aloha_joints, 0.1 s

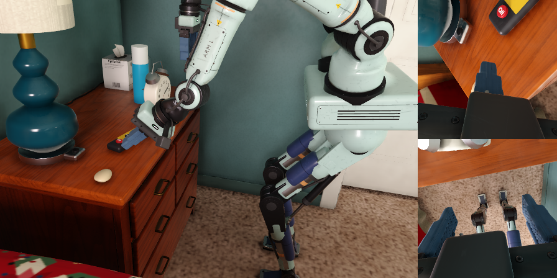R joints -25 41 -3 80 -23 60 33, 429 -18 379, 0 0 -100, 0 -100 0, 94. L joints 24 41 -9 102 -43 -29 -62, 469 391 235, 74 0 -67, -65 -29 -71, 0. Torso joints 277. Camera 126 1066 630, 17 -87 -46, -97 -22 5
[0.426, 0.721, -0.160, 1.784, -0.748, -0.501, -1.089, 0.00, -0.433, 0.722, -0.050, 1.394, -0.402, 1.054, 0.575, 1.00, 0.277]

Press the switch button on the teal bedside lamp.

[0.392, 0.812, -0.145, 1.549, -0.852, -0.394, -1.099, 0.00, -0.433, 0.722, -0.050, 1.394, -0.401, 1.055, 0.575, 1.00, 0.277]
